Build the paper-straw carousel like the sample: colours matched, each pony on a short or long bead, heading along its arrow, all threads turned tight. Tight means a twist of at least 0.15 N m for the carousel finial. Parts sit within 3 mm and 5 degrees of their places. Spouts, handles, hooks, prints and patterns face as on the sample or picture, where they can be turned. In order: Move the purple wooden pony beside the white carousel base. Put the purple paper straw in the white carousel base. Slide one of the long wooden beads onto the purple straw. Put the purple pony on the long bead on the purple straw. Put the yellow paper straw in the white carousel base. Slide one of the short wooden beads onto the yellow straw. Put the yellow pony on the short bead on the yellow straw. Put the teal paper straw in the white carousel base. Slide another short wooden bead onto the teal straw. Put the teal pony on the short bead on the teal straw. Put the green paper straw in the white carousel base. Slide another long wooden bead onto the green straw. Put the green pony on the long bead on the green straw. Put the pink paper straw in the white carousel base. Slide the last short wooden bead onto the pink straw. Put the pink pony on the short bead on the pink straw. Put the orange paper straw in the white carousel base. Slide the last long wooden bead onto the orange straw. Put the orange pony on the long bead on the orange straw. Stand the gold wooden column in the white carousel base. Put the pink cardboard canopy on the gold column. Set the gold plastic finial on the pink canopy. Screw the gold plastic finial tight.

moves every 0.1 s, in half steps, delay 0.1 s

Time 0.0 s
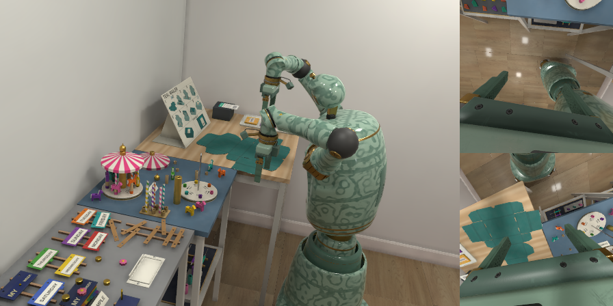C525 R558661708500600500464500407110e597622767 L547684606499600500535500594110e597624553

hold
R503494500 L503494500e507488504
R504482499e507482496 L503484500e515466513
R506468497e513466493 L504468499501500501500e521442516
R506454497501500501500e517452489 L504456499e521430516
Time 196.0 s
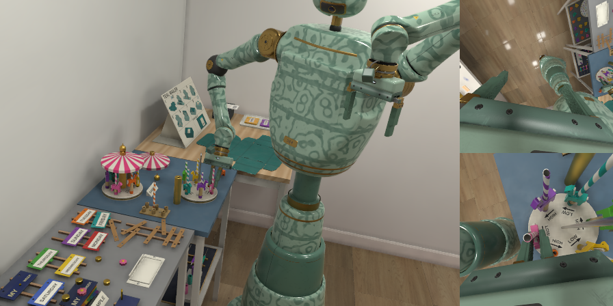C525 R506726650486590458405500532013e499615708 L593592504500600499435500576110e658518530

hold
R500502500
hold
hold
R500502500501500499510
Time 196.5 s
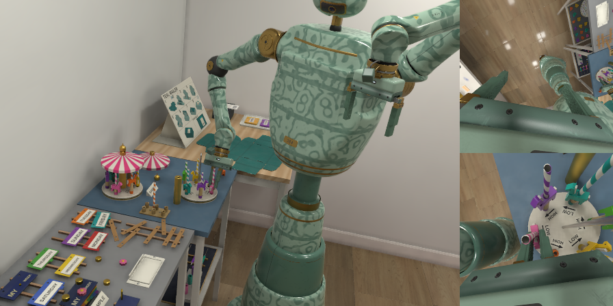C525 R506726650486590458405500532013e499616708 L593592504500600499435500576110e658518530

R500502500501500499507
R500500500500500500500
hold
R501492501
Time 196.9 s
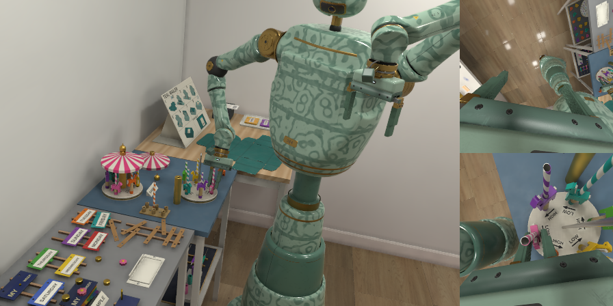C525 R506727650486590459405501532020e499616708 L593592504500600499435500576110e658518530

R500480500
R500456500
R500432500
R500416500
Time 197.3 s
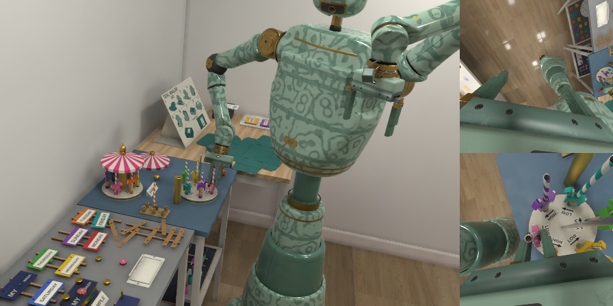C525 R506722650486590459405500532020e498612709 L593592504500600499435500576110e658518530

R500412500
R499414499500500500495
R496424496
R483438488501502499500
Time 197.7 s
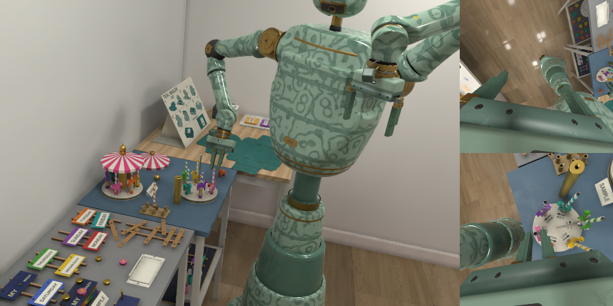C525 R506704650486590459405500533015e496599715 L593592504500600499435501576110e658518530

R465452478501506499500
R446470469504508499500
R428486458506512497500
R418500451507514496500
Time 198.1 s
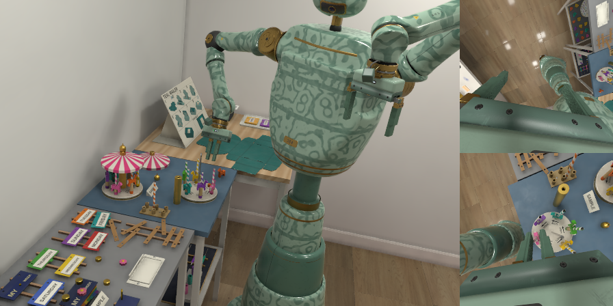C525 R499694646486591462407500536015e495592716 L593592504500600499435500576110e658518530

R414508450509514497500
R414514450509514497500
R416518450509516495500
R416520450509516495500
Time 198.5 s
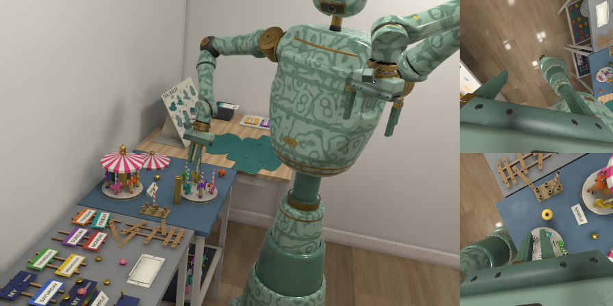C525 R482696635484594468411500545015e490598708 L593592504500600499435501576110e658518530

R418520451507514496500
R419520453507514496500
R423518454507514496500
R436516462506512497500
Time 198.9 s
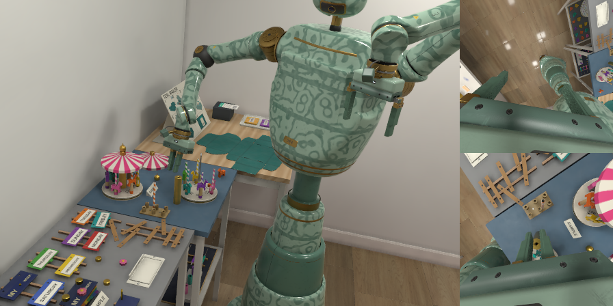C525 R464700625485596475416501554015e484605696 L593592504500600499435501576110e658518530

R455516473504508499500
R473512487
R489508494
R497504500
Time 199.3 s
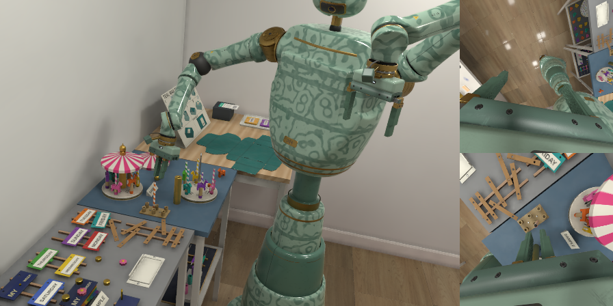C525 R454704618486597480419501559015e482609686 L593592504500600499435500576110e658518530

hold
hold
hold
R495514491500502500500
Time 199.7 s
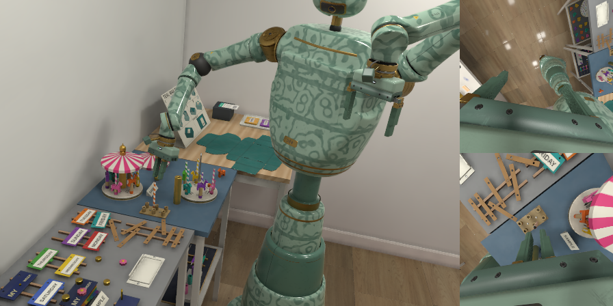C525 R453704618486597479419500559015e482609685 L593592504500600499435500576110e658518530

R488528481
R489534483
R495532491
R499524499
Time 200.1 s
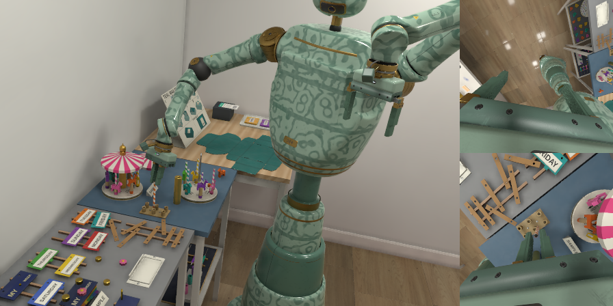C525 R451710615486597480420501559015e482613680 L593592504500600499435500576110e658518530

R500514500
R500504500
hold
R499500501500500500493
